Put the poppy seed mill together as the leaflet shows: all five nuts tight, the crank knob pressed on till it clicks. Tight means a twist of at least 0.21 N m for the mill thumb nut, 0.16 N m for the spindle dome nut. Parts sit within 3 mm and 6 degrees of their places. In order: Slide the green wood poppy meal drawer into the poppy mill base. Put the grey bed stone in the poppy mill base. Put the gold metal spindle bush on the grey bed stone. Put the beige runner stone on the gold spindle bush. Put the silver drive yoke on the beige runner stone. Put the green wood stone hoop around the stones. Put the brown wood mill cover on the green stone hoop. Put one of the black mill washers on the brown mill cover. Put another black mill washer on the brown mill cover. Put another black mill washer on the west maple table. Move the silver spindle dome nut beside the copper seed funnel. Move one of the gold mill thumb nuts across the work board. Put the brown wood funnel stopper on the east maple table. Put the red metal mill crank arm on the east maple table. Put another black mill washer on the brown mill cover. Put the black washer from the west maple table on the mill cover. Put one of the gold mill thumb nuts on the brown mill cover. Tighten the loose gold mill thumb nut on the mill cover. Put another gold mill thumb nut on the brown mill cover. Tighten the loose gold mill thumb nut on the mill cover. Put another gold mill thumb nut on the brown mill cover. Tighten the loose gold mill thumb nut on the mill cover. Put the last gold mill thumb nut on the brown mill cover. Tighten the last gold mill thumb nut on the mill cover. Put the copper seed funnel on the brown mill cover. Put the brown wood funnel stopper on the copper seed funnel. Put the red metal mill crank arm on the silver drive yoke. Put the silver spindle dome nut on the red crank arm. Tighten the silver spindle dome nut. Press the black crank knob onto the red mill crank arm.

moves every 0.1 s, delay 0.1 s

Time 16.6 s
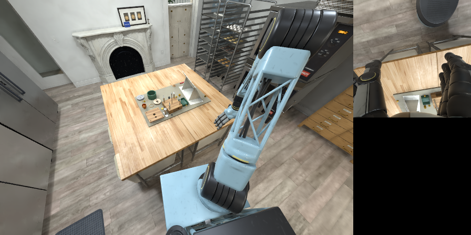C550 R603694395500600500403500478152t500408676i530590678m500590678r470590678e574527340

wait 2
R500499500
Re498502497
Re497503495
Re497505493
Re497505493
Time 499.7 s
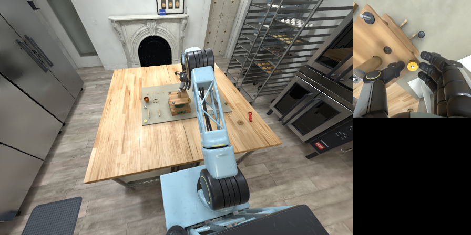C550 R518676485500600500541500591036t500469676i530529678m500529678r470528678e525564379

R501500500500454500500
R501500500500454500500
R500500500500453500500
R501499500500453500500
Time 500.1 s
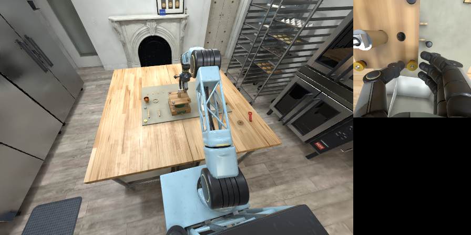C550 R518676485500600500473500596036t500469676i530529678m500529678r470528678e531563379

R501499500500453501500
R501500500500454500500
R501501500500454500500
R500500500500453500500
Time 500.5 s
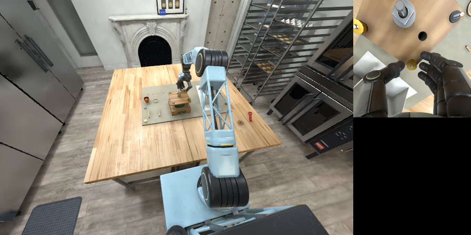C550 R518676485500600500418500557036t500469676i530529678m500529678r470528678e538564380

R501500500500453500500
R500500500500453500500
R500500500500454500500
R500499501500455500500
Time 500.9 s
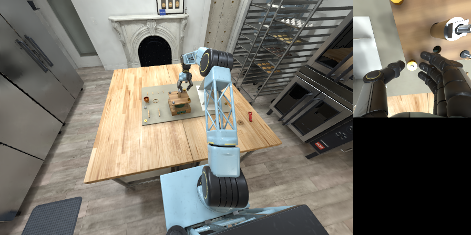C550 R518676485500600500400500490036t500469676i530529678m500529678r470528678e544565381

R501499500500455500500
R500500500500455501500
R500501500500455501500
R500500500500457500500
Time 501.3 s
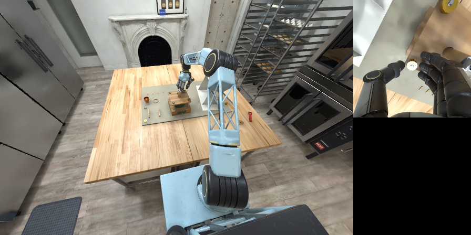C550 R518676486500600500428500430036t500469676i530529678m500529678r470528678e550567382

R500500500501463500500
R500500500501472500500
R501500500500486500500
hold
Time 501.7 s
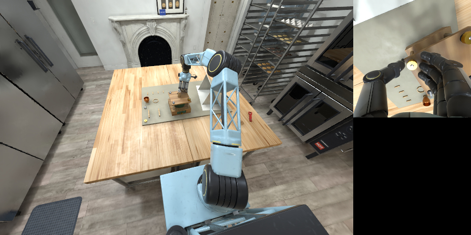C550 R519676486500600500475500403036t500469676i530529678m500529678r470528678e554569382

hold
hold
Rt500502500i500497500m500497500r500497500
Rt500505500i500495500m500495500r500495500
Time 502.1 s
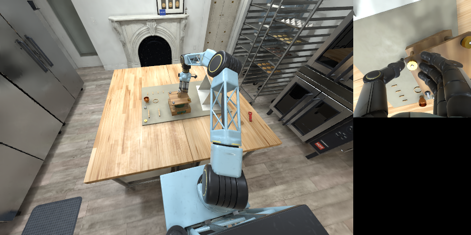C550 R518676486500600500478500402036t500469676i530529678m500528678r470528678e554569383

R500500499500501500500i500495500
Rt500504500i500495500m500495500r500495500
R500500500500502500500t500504500i500495500m500495500r500496500
R500500500500504500500t500501500i500499500m500499500r500499500
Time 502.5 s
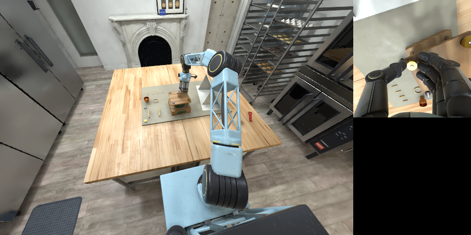C550 R518676486500600500477500403026t500474676i530523678m500523678r470522678e554569382

R500500500500508500500t500504499i500498499m500498499r500499499
R500499500500512500500t500508497i500497498m500496498r500497498
R500499500500519500500t500511496i500495498m500494498r500495498
R500499500500526500500
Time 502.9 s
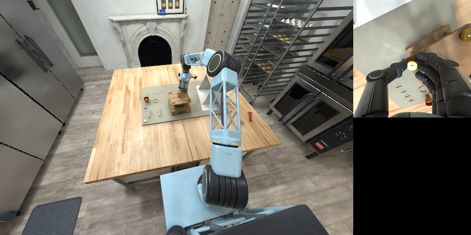C550 R518676486500600500463500407023t500476675i530519677m500522678r470519677e553569382

R499499499500535500500t500509497m500493498
R499499499500542500500i500498500
R499499499500546500500r500499500
R499499499500546500500
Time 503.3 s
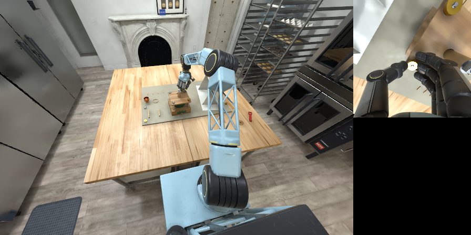C550 R519676486500600500420500439022t500477675i530516676m500523678r470517676e549567382

R499499499500546500500m500492498
R499499499500546500500t500509497r500499500
R498499500500546500500
R498499500499546500500
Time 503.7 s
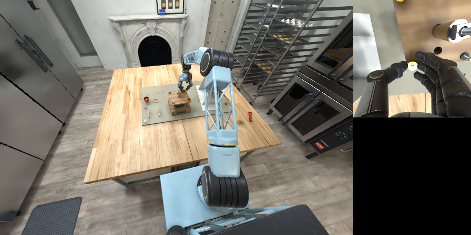C550 R519676485500600500400500503022t500478675i530515676m500523678r470516676e543565381

R498499500499546500500
R498499500500546500500i500499500
R498499500500546499500
R498500500500546500500
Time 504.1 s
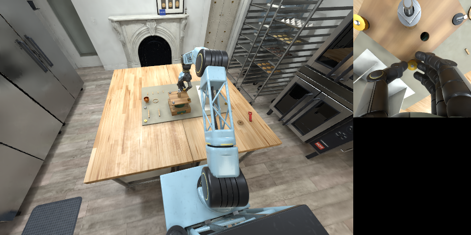C550 R519676485500600500425500566022t500477675i530515676m500522678r470515676e537564380

R498500500500546500500
R498499500500546500500
R498500500500545500500
R498500500500545500500t500508498i500501500
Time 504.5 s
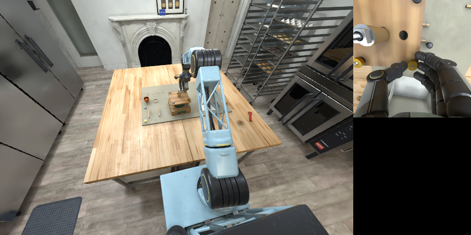C550 R519676485500600500483500599022t500477675i530515676m500522678r470515676e531563379

R498499500500546500500r500500501
R498500500499546500500
R498500500499546500500t500507498
R498500500500546500500t500506498m500493498
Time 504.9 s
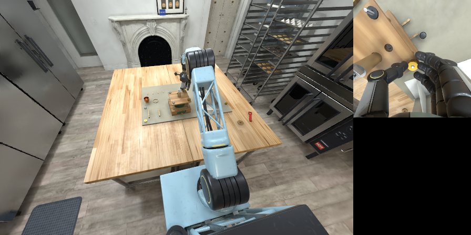C550 R519676485500600500549500587022t500478675i530515676m500523678r470515677e524564379

R498500500500546500500t500504499i500501501r500501501
R498500500500546500500t500503499m500494498
R499500500500546500500t500502499i500502501r500502500
R499500500500546500500t500501500m500494499
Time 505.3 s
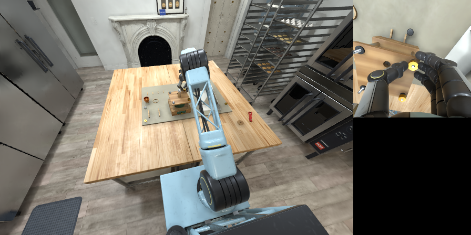C550 R518676485500600500593500537023t500479675i530516677m500524679r470516678e518565378

R499500500500546500500
R499501500499546500500t500501500
R499501499499546500500
R499501499500545500500
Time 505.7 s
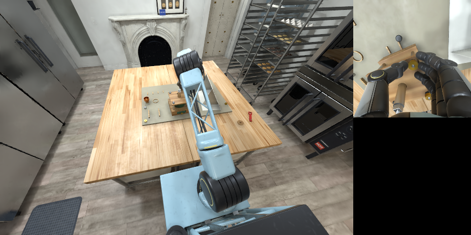C550 R518676486500600500595500470023t500478676i530517677m500524679r470518677e512567378

R499501499500543500500i500501500r500501500
R498501500500538500500t500501500
R499501500500530500500r500501501
R499501500500516500500
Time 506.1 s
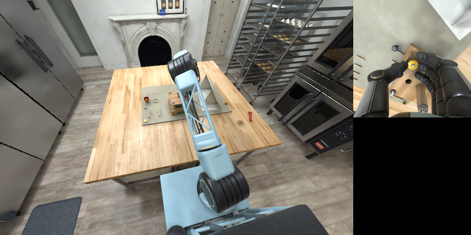C550 R518676486500600500562500421023t500478676i530518677m500524679r470518677e507569377

hold
Rt500500499
Rm500495499
Rt500500499m500497499
R499501499500498500500t500500501m500499500
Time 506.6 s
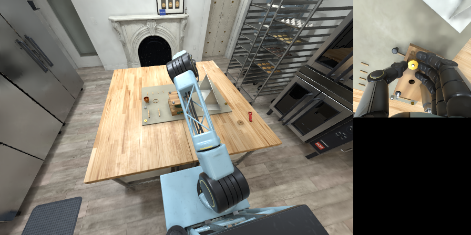C550 R518676486500600500555500416023t500477675i530518677m500524679r470519678e506570377

R499500499500496500500t500500501m500501500r500501500
R499500499500494500500t500499501i500501500
R500500499500490500500t500499500i500502500m500501500r500502500
R501501498500485500500t500498500i500502500m500501500r500502500
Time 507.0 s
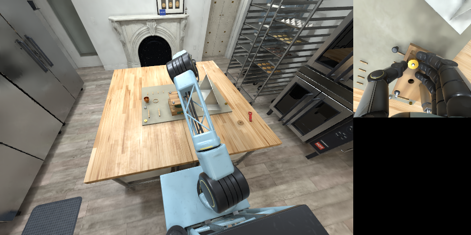C550 R518676486500600501558500419025t500477676i530518677m500526679r470519678e506569377

R501500498500478500500t500496500i500504500m500504500r500504500
R500500497500467500500t500495500i500506500m500504499r500506500
R500499496500459500500i500506501m500501499
R501499496500455500500m500499499r500504500
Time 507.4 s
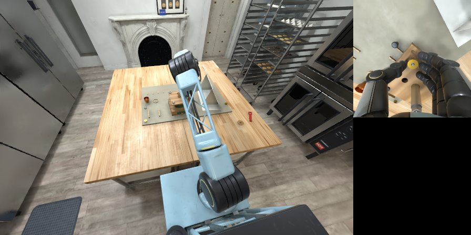C550 R518676485500600500582500443032t500474676i530522677m500528679r470523678e509567377

R501500497500455500500
R502500498500455500500i500501500
R503500499500455500500i500501500
R504499500500455500500
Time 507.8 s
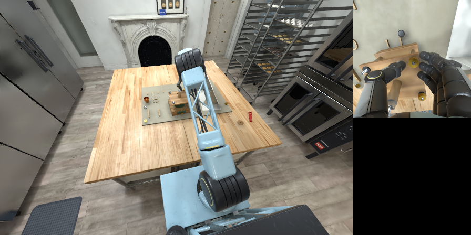C550 R518676483500600500600500506033t500471676i530526678m500528678r470527678e514564376

R503500501500455500500
R503500502500454500500
R503500502500454500500
R504499503500454500500
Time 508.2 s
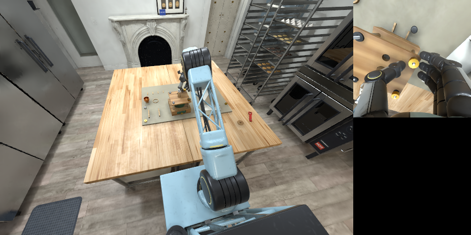C550 R519676484500600500574500567033t500471676i530527678m500528678r470527678e521563377

R503499503500453500500
R502500504500453501500
R501500504500453501500
R501500504500453500500
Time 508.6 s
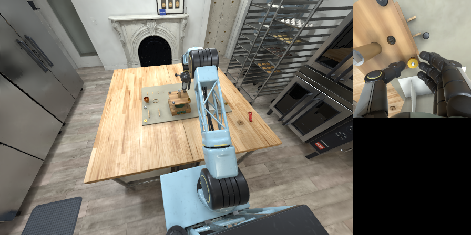C550 R520676485500600500514500599033t500471676i530527678m500528678r470527678e529563379

R499500503500453500500
R499500503500454500500
R499500503500454500500
R498500503500453500500
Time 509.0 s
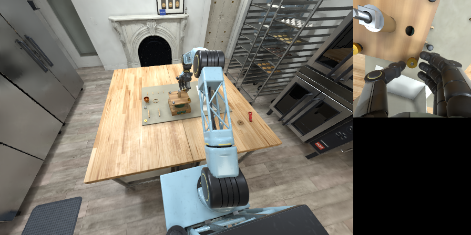C550 R520676487500600500448500585033t500471676i530527678m500528678r470527678e535565380

R497500502500453500500
R497500502500454500500
R497499501500454500500
R497500501500453501500
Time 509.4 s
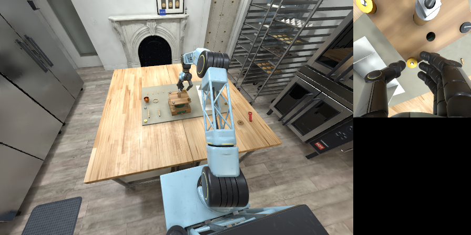C550 R519676488501600500405501532033t500471676i530527678m500528678r470527678e540567382

R497500500500453501500
R497500499501453500500
R496500498501453500500
R496500498500454500500
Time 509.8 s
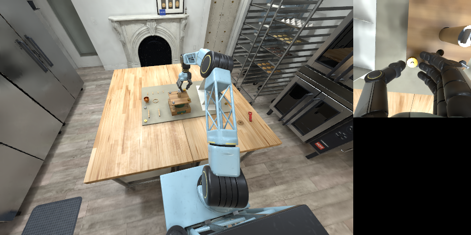C550 R518676488500600500407500464033t500471676i530527678m500528678r470527678e545568383

R498500498500454500500
R499500498500455500500
R498499497500460500500
R499500497500469500500
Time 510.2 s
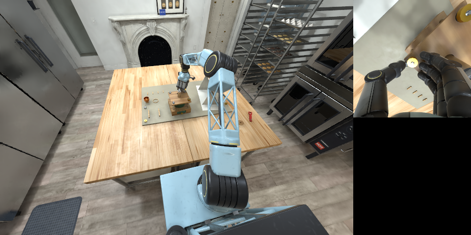C550 R516676487500600500451500413033t500471676i530527678m500528678r470527678e550570383

R499501498500483501500
hold
R500500500500500500500
hold
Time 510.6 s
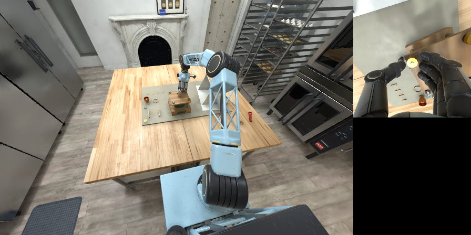C550 R516676486500600500478500402033t500471676i530527678m500528678r470527678e553570383

hold
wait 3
R500499500t500503500i500498500m500498500r500498500
Rt500506500i500495500m500495500r500495500
Ri500495500m500495500r500495500
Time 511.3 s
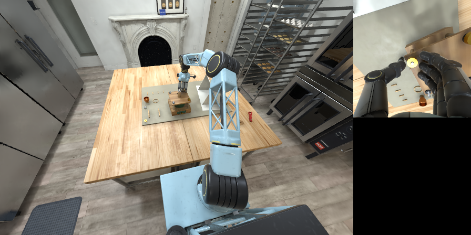C550 R516676486500600500478500402032t500472676i530527678m500527678r470527678e553570383

R500500500500501500500t500506500i500495500m500495500r500495500
Rt500506500i500495500m500495500r500495500
R500500500500501500500t500501500i500495500m500495500r500495500
Ri500495500m500499500r500495500
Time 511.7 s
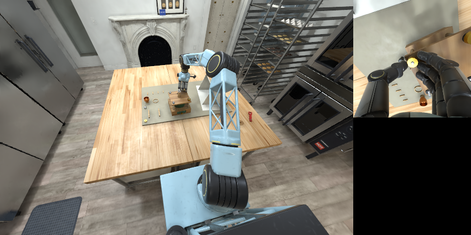C550 R516676486500600500477500403021t500478676i530520678m500522678r470521678e553570383

R501500500500501500500i500495500m500500499r500495500
Ri500495500r500495500
R500500500500501500500i500494500r500495500
R500500500500502500500i500494500r500495500
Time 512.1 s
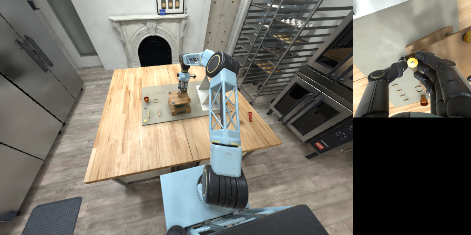C550 R516676486500600500476500403022t500477676i530515678m500522678r470515678e553570383

R500499500500504500500i500494500r500495500
R500499500500508500500i500499500r500495500
R501500501500515500500t500512496i500495498m500495499r500496498
R501500502500528500500t500522491i500490495m500489497r500492496
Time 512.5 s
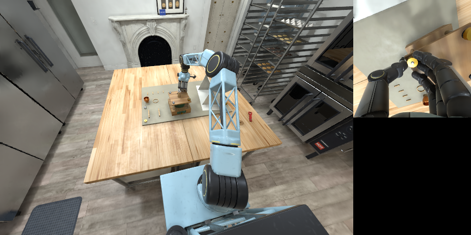C550 R516676486500600500469500405022t500477676i530510679m500522678r470509678e552570383

R502500502500540500500t500529486i500485493m500485495r500488494
R502499501500546500500
R503499501500547500500t500526487i500486494m500483494r500493497
R502499500500546500500i500487494
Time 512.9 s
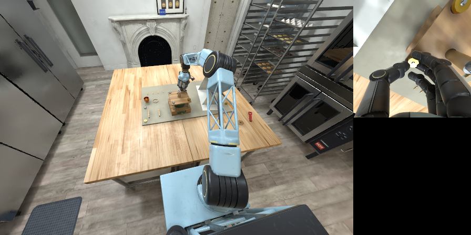C550 R517676488500600500426500433015t500483675i530507677m500521678r470498673e548569383

R502498499500546500500
R502499499500547500500
R502499499499547500500
R501498498499546500500
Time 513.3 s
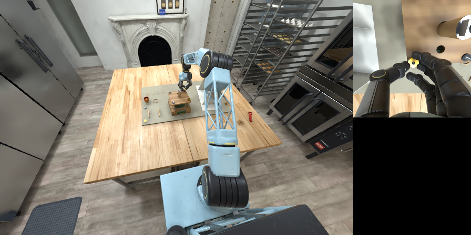C550 R519676488500600500400500495015t500483675i530507677m500521678r470495672e543568382

R501499498500546499500
R500498498500547499500
R500498498500547500500
R499499497500547500500
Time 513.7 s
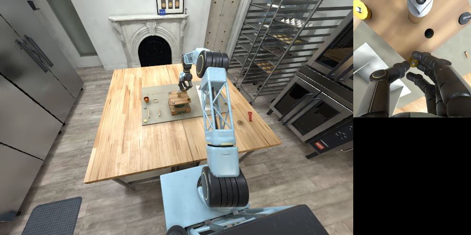C550 R521676487500600500419500559015t500483675i530507677m500521678r470495672e538566381

R499498497500546499500
R498498498500546499500t500524488m500482493
R497499498500547500500
R497499498500547500500
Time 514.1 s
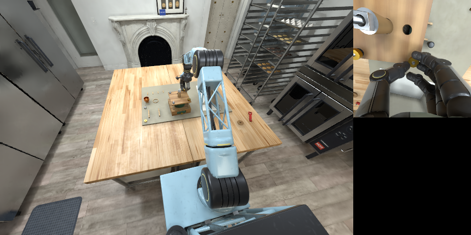C550 R521676486500600500474500597015t500483675i530507677m500521678r470495672e532564380

R496499498500547500500
R496499498500546500500
R496498499500541500500
R496498500500535500500
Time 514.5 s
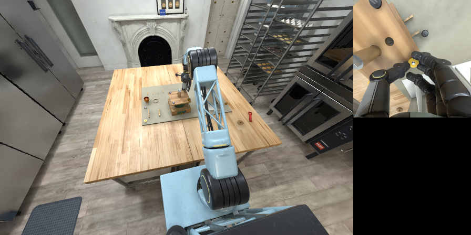C550 R521677484500600500541500591015t500483675i530506677m500521678r470495672e526562378

R497499501500522500500
R498498501500509500500
hold
hold
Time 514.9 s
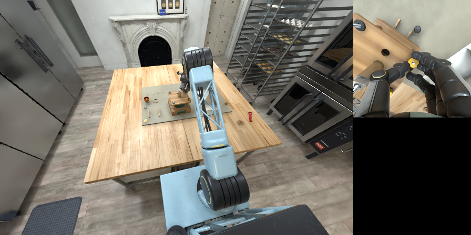C550 R520676483500600500569500572015t500483675i530506677m500521678r470495672e522562378

hold
Rm500481493
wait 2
R499499501500506500500
R498499501500512500500
R498498500500520500500
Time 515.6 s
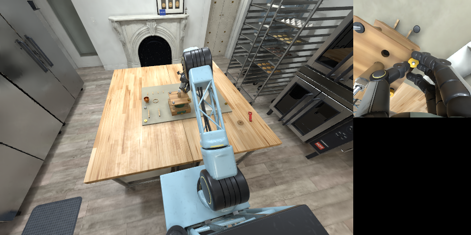C550 R520677483501600500573500568015t500483675i530506677m500521678r470495672e521563377

R497498500500526501500
R497499499500529501500
R497498499500530500500
R497498499500530500500t500521490i500489495r500501500
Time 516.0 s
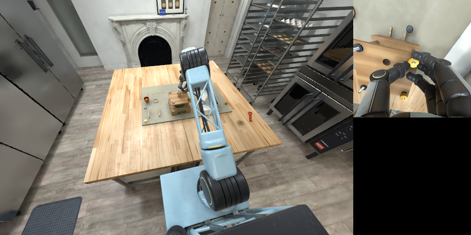C550 R519677483500600500593500537015t500484675i530506677m500522678r470495672e518563377

R498499499500529500500t500522490m500480492
R499499499500524500500t500523489i500488495m500479492
R499498499500518500500
R500498499500510500500i500489495
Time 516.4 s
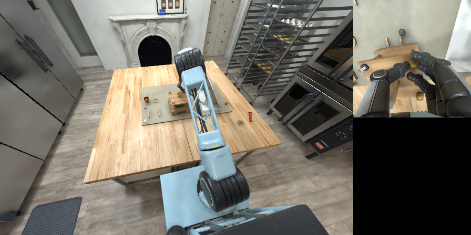C550 R518676483500600500600500500015t500484675i530506677m500522678r470496672e514564376

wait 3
Ri500490495m500478491
hold
hold
R500499498500507501500
R500499498500512501500
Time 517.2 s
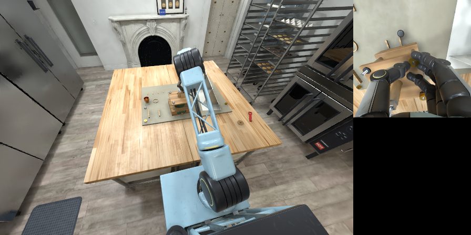C550 R518676483501600500600499494015t500484675i530505677m500522678r470496672e513564376

R500499499499515500500
R500498499499515500500
R500498498500513500500
R501499498500510500500
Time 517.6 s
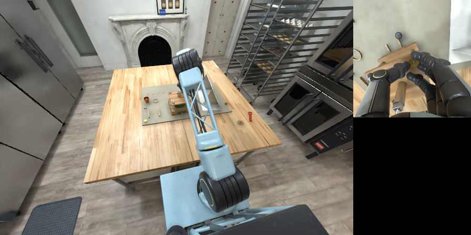C550 R518676483500600500597500476015t500484674i530505677m500522678r470496672e511565376

R501499498500506500500t500522490i500492496m500477490
hold
hold
hold
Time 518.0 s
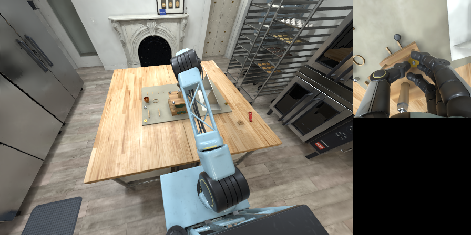C550 R518676483500600500595500468015t500484675i530504677m500522678r470496672e510565376

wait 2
Rt500511495i500496498m500488496
Rt500500499i500499500m500499500
Rt500499500i500501500m500501500r500501500
hold
Rt500501500i500502500r500502500
Rt500501499i500503500m500501500r500502500
Rt500497499i500508500m500504500r500506501
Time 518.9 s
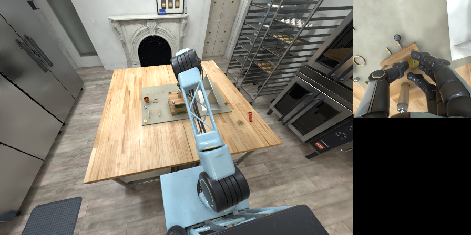C550 R518676483500600500594500467021t500481675i530504677m500525678r470497672e510565376

Rt500491500i500515501m500509500r500518504
Rt500486500i500527501m500511500r500525505
Rt500486501i500526501m500510500r500522504
Rt500493501i500522501r500517503
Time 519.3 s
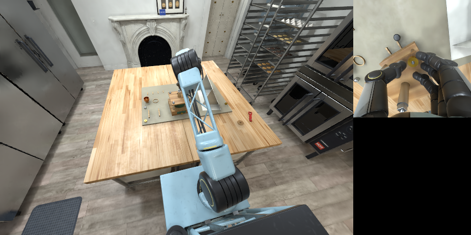C550 R518676483500600500594500467040t500471675i530522677m500534678r470517676e510565376

Rt500498500i500506501m500501500
Ri500499501m500499500r500506501
R500499500t500501500i500495501m500497500
Ri500497500m500497500
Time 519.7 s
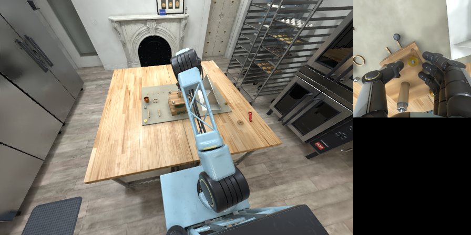C550 R518676483500600500594500467047t500467676i530533678m500537678r470529678e510565376

Rm500497500
Rm500497500
R500494500m500497500
R500484500m500497500
R500470500
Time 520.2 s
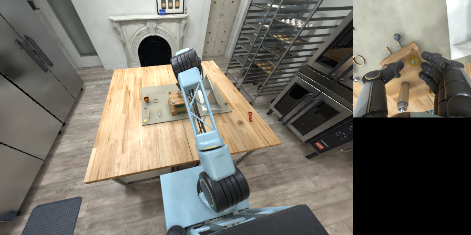C550 R518675483500600500594500467042t500467676i530531678m500533678r470530678e510565376

R500457499
R499449499500499500500
R497445497500497500500
R490449492499490500500
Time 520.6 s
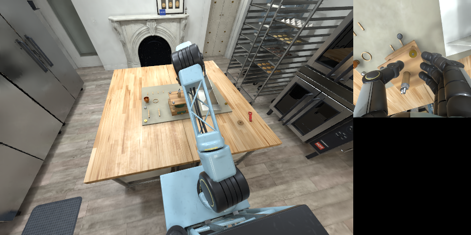C550 R518659483500600501595500467040t500467676i530531678m500531678r470530678e511558372

R480456486499480500500
R471471480499471500500
R466490475500465500500
R463508473500463500500
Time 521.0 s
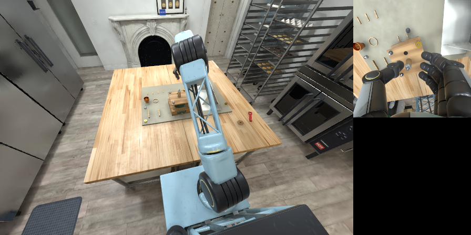C550 R510641477500600500600500494040t500467676i530531678m500531678r470530678e511548364

R462518473499462500500
R462523473499462500500
R462524473500462500500
R463524472500462500500
